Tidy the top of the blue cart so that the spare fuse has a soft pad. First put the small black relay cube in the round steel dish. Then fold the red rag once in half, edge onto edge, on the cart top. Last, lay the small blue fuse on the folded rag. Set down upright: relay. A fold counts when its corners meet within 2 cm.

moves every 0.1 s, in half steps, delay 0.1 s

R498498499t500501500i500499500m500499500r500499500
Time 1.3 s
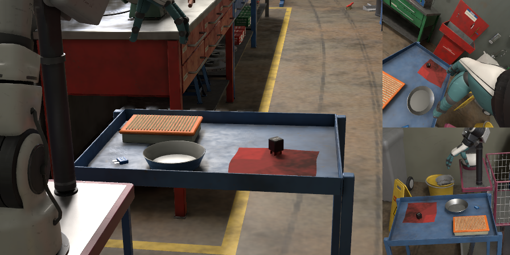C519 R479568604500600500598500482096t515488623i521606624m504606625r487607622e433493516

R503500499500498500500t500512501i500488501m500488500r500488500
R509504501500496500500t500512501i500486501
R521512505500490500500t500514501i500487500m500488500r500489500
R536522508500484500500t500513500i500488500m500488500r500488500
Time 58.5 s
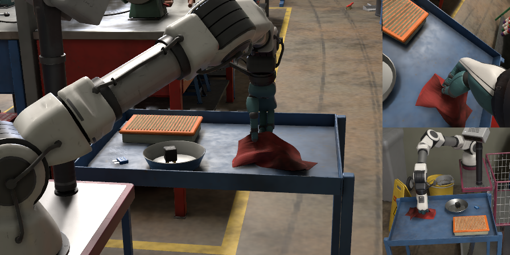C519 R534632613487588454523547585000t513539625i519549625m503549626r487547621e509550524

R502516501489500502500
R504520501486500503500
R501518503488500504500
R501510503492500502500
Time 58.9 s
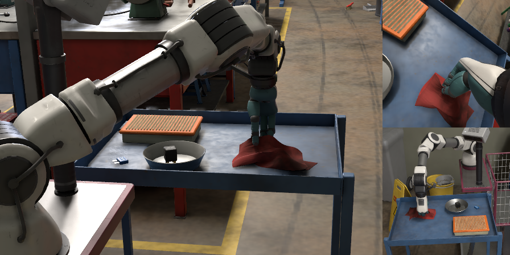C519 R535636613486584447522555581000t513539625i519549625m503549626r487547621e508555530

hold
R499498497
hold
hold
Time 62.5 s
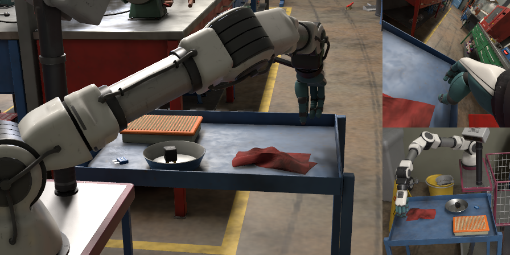C519 R566623622498600495540505592040t515520624i521574626m504574625r488575622e516552514

R489506478501534498500e483454493
R487508476501536498500e476450500
R490508476500536500500e470452508
R489508478500536500500e467454516
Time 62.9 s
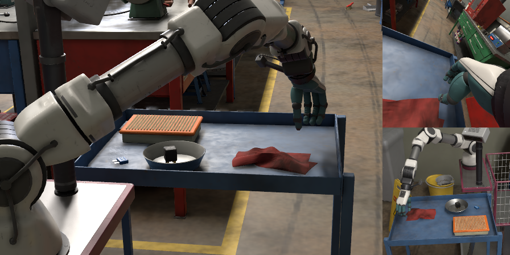C519 R564625617497600496562505579040t515519624i521574626m504574625r488575622e511542514

R489508478500536500500
R489508478500536500500
R490510479500536500500
R489514480498536499500
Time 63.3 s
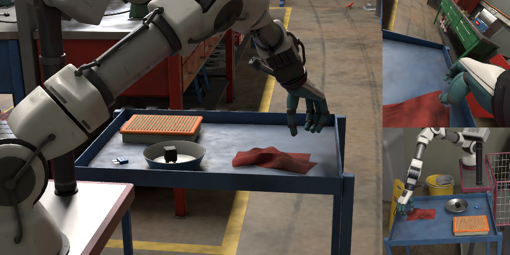C519 R562628612496600498580505559040t515519624i521574626m504574625r488575622e503534518

R491518482498534499500
R490532483500528500500
R493544483501520498500
R492540487500512500500
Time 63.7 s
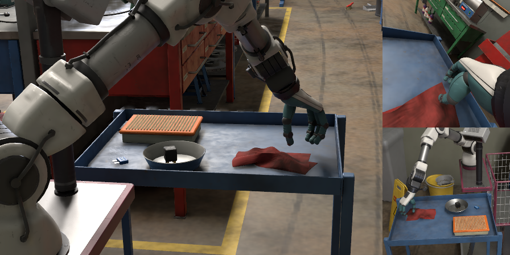C519 R561635609496600499591504541040t515519624i521574626m504574625r488575622e497532525

R495524494498506499500
hold
R497500498
hold
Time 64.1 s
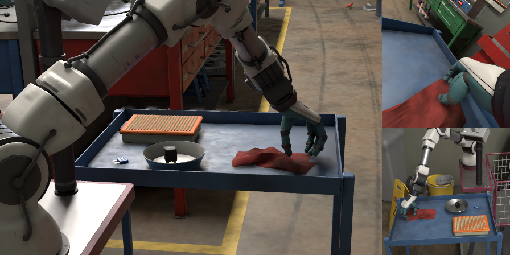C519 R560639608496600498592504539040t515519624i521574626m504574625r488575622e497533527

hold
hold
R499504502502500497500
R498510503503502495500
R496512502
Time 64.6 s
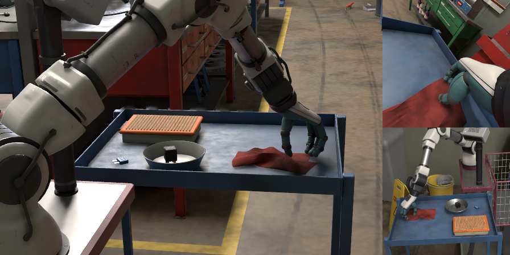C519 R560640608498600499592502539040t515519624i521574626m504574625r488575622e496533528

R497510498
R497510498
hold
R497508498
Rt500501501
Ri500501500m500501500
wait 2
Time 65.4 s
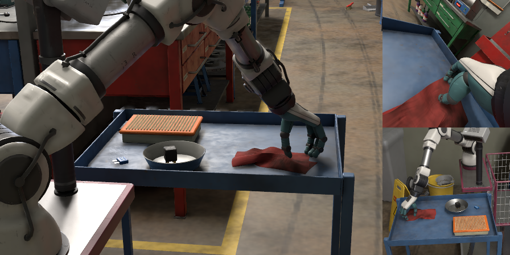C519 R560640608499600500592501538039t515520625i521574625m504574625r488575622e495533529

Rt500506500i500495500m500495500r500494500
hold
Rt500507499i500495500m500495500r500494500
Rt500502499i500495500m500495500r500494500
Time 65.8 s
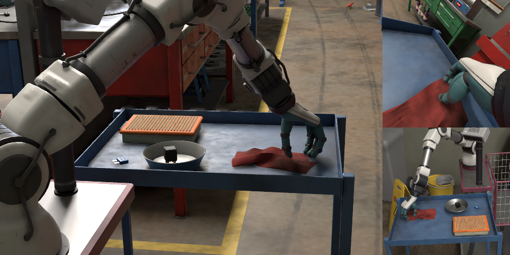C519 R560640608498600500592502538034t515521625i521570625m504570625r488570622e496533529

Ri500495500m500495500r500494500
R498508499i500495500m500495500r500494500
Rt500499500i500495500m500495500r500494500
Ri500496500m500495500r500494500
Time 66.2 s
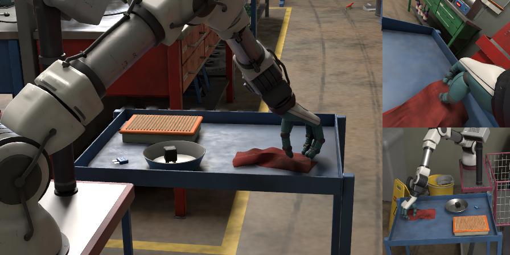C519 R560640608498600500592502538027t515522624i521564625m504564625r488562622e495533529

Ri500496500m500495500r500494499
Ri500496500m500495500r500494499
Ri500496500m500495500r500494500
Ri500496500m500495500
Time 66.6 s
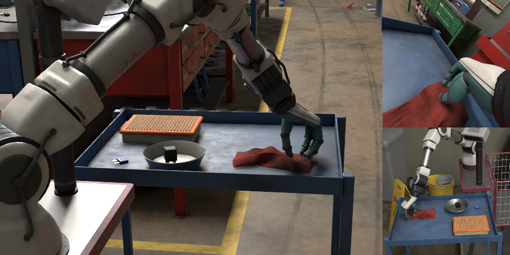C519 R560640608499600500592501538022t515521624i521558625m504559625r488555622e495533529

Ri500496500m500495500r500495500
Ri500496500m500495500r500495500
Ri500496500m500495500
Ri500496500m500495500
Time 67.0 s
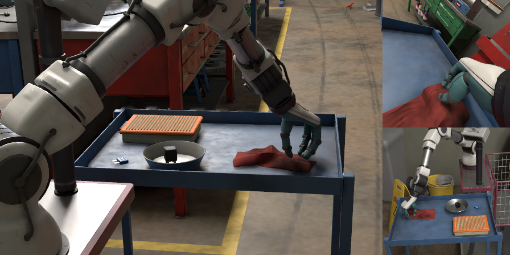C519 R560640608498600500592502538017t516521624i521553625m504553625r488549622e495533529

Ri500496500m500495500
Ri500496499m500495500
Rt500509499i500498499m500498499
Rt501521496i499493497m501496498
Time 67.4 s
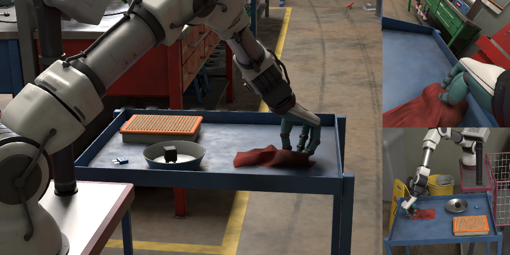C519 R560641608498600500592502538011t515521624i521548625m504547625r488547622e496533529

Rt502530492i499488495m501494497
Rt502529490i499486494m501493497
Rt502525491m501493497
Rt502525491i500484493
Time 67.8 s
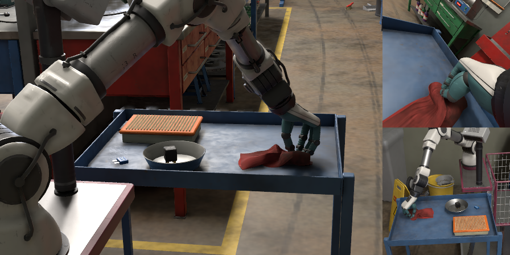C519 R560641608498600500592502538000t516533623i519546624m505545624r488547622e496533529

hold
Rt502526490
hold
hold
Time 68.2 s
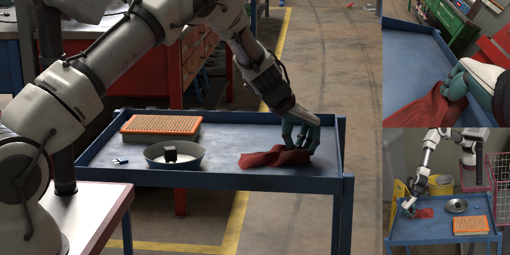C519 R560641608498600500592502538000t517534623i521541622m507545625r488547622e496533529

R498496499
R497494498
R492490497501502498500i498489494
R489478495501504498500
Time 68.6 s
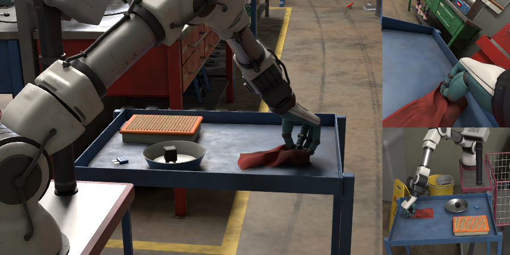C519 R560640608498600500592502538000t517534623i521542623m507546625r488547622e495532529

R487466494499506497500
R490468493499506497500
R492476497501504498500
R495486497
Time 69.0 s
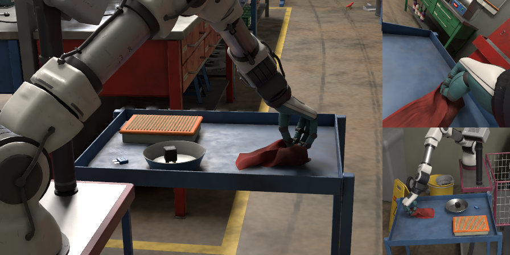C519 R558635607500600500594500535000t517534623i520543623m507545625r488547622e492528528

hold
R498496499
hold
R498496499
R498490496
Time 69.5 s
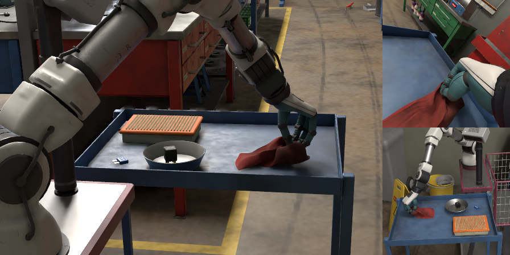C519 R558634607500600500594500534000t517534623i520543623m507545625r488547622e491527528

R495484494500502500500
R492474487498506499500
R491466482498506499500
R492472470500508500500
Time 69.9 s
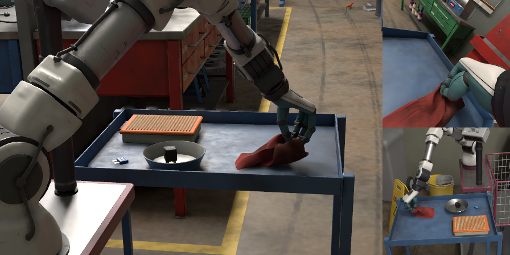C519 R557630605500600500595500531000t517534623i520543623m507545625r488547622e489524526

R494484459500512500500
R496498456500512500500
R499506460500510500500
R500508468500508500500
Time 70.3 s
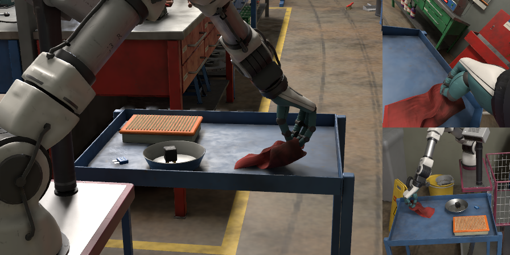C519 R556629596500600500597500524000t517534623i520543623m507545625r488547622e487520524

R498504479
hold
hold
hold
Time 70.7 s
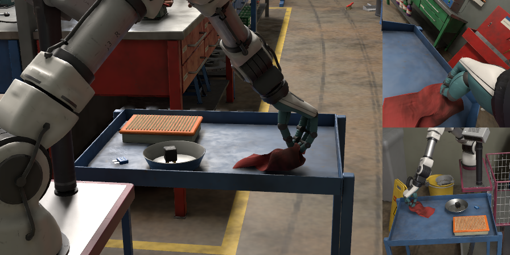C519 R556630594500600500598500522000t517534623i520543623m507545625r488547622e486519523

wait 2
R499494502502498497500
R498490506507496493500
R498484513514492487500e479488505
R497478518519488484500
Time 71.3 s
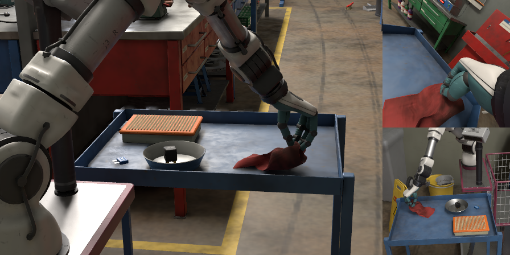C519 R557629595505600505597494525000t517534623i520543623m507545625r488547622e484517524

R497476518521486483500
R494478520523484484500e499490487
R496480519523484484500e537500457
R498478520524484483500e555508441
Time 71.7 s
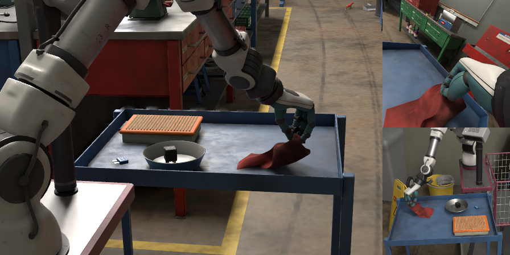C519 R557625600515596522592478533000t517534623i520543623m507545625r488547622e483515521

R497478522523486482500e561516440
R497478522521486483500e563522441
R499482516518488488500e551522450
R498486510513492492500e537518465
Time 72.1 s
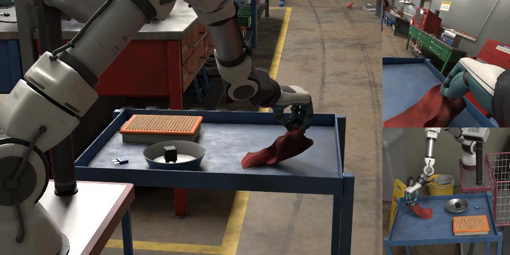C519 R557621605523590537585463537000t517534623i520543623m507546625r488547622e495519510

R497492505
hold
hold
hold
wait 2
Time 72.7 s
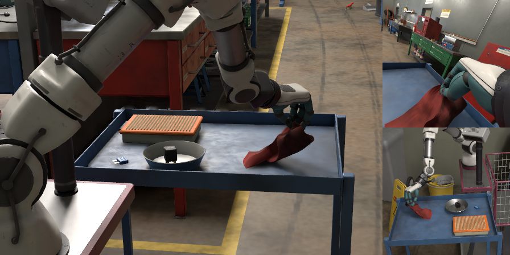C519 R557620606524589540584461538000t517534623i520543623m507546625r488547622e497520508

R501500503497500501500
R501506506492500504500e504506505
R503516509486500510500e500510517
R508526513478500514500e483506542
R506530519474498516500e461504570
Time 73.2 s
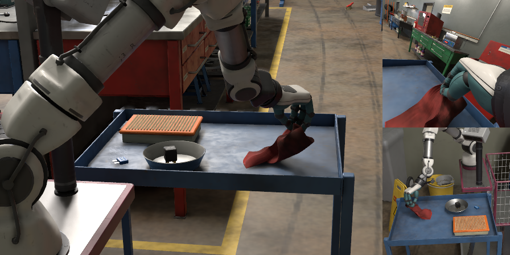C519 R558623607519592533586468540000t517534623i520543623m507545625r488547622e496521513

R506528519473498515500e447504587
R506524516475500515500e453510579
R503518517479500512500e479520551
R504520512480500511500e514530519
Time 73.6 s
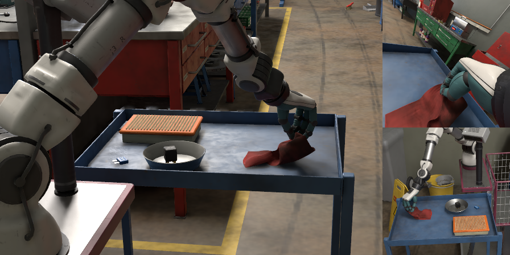C519 R559630610508598515588486545000t517534623i520543623m507545625r488547622e488524528

R500532510482500509500e528538512
R498542510484500509500e530544513
R496536509488500506500
R498524503492500504500
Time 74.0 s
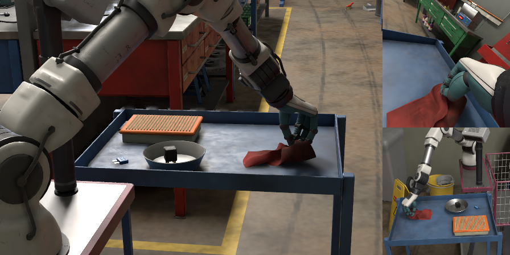C519 R559637612501600503588497547000t517535623i520543623m507545625r488547622e493532530

R497510501t501517494i500496498m498498498r499505500
R497500501498500499500t499501499i501514502m497513500r499513501
Rt498488501i502528503m499521501r499523500
R498496499t498482502i500524501m498523501r500517500
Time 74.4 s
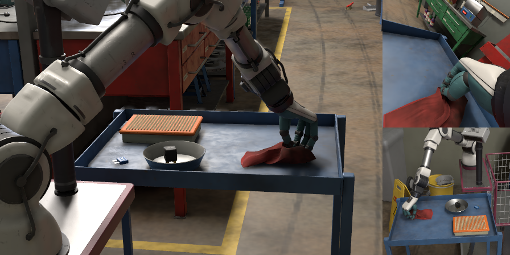C519 R559640613500600500588500547000t516537622i522551625m505553624r487557622e494533531

Rt499486501i499516500r501509499
Rt500494501m499508500r501506499
Rt500499500
Rr500503500
